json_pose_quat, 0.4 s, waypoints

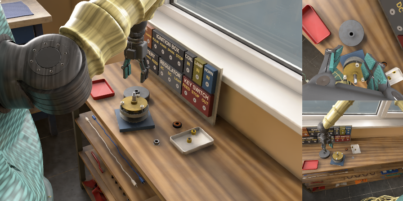R 756 -360 155, 0 0 -100, -41 -91 0, 64. Base. Camera -564 -397 898, 84 -2 -55, -1 -100 2
{"arm": {"position": [0.756, -0.360, 0.155], "rotation": [0.000, -0.978, 0.209, -0.001], "gripper": 0.064}, "base": [0.000, 0.000, 0.000]}

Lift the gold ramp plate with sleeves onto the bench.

{"arm": {"position": [0.653, -0.357, 0.171], "rotation": [-0.001, -0.916, 0.400, 0.001]}}
